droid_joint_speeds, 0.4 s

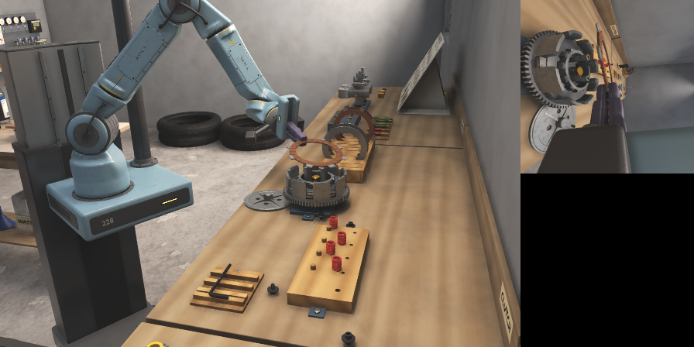R joints -52 36 -3 116 -128 76 42, 537 306 138, 95 -23 -23, 22 -5 97, 2. Torso joints 482. Base. Camera 1305 -438 460, -73 59 -35, 64 77 -5

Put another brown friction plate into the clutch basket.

[0.02, 0.04, 0.01, 0.01, -0.06, 0.04, 0.02, 1.00, -0.001, 0.000, 0.000, 0.000]
